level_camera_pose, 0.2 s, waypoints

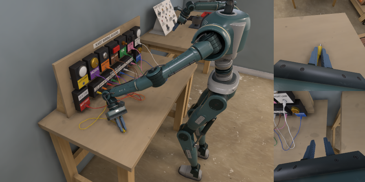R 300 602 1684, -49 86 12, 23 -1 97, 28. L -83 866 825, 39 74 -55, -82 0 -57, 12. Base. Camera 882, 0 59 81, 100 1 0
R575651671451586512523499597028 L479716456539574445418500443012 B500500500

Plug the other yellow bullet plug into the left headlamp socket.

R575651671451586513524499597028 L479714456540573445419500442000 B500499500
